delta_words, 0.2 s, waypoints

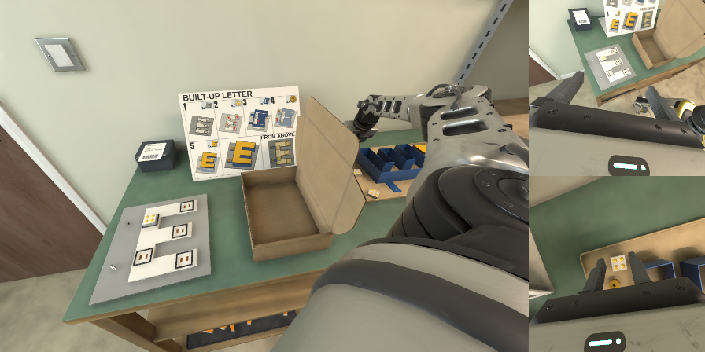R 332 413 684, -5 91 42, 99 0 12, 41. L -360 107 40, 27 64 72, 93 0 -36, 110. Base. Head -44 40. Camera 477, 0 65 76, 100 0 0

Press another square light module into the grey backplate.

R left 1 down 5 near 1 L right 0
